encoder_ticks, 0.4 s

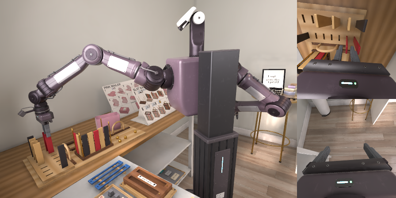R joints -49 31 12 126 25 -60 51, 322 -477 -5, 40 -55 -73, -81 -59 0, 110. L joints 146 55 122 63 11 56 55, 259 777 137, 0 0 -100, 88 47 0, 24. Torso joints 663. Base. Camera -721 499 542, 92 -28 -27, -31 -95 -6
1491,2402,2184,3484,2328,1362,2626,110,3711,2670,3440,2761,2171,2683,2678,24,663,0,0,2048

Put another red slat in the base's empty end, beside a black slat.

1491,2401,2185,3483,2327,1363,2626,110,3701,2677,3447,2758,2171,2676,2678,24,663,0,0,2048
